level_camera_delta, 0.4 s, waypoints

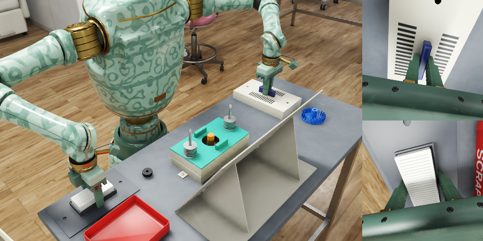R -267 720 652, 0 100 0, 70 0 -71, 56. L 318 686 1149, 0 100 -1, -71 0 -71, 13. Base. Camera 1536, -2 58 81, 100 3 0

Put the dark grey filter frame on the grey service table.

R500502500499500499522 L500501500500500500524 B500500500
